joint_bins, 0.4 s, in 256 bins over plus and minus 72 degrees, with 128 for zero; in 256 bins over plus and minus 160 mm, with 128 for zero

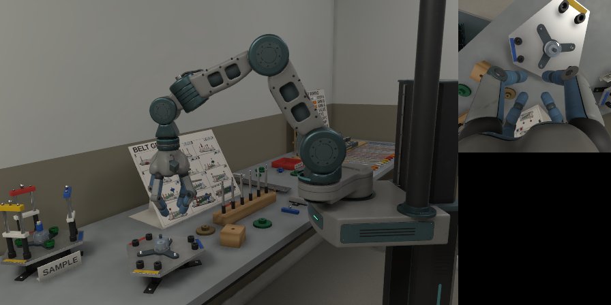R joints -46 49 21 101 0 58 26, 566 99 149, 0 0 -100, 88 -48 0, 46, tips 0 -32 157, 33 0 157, 0 32 157, -32 0 157. Torso joints 589. Base. Camera 401 1010 492, 1 -98 -22, -100 0 -4

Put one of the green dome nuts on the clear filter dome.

140 138 116 141 128 127 95 73 128 128 128 128 128 128 128 128 128 128 128 128 128 128 128 128
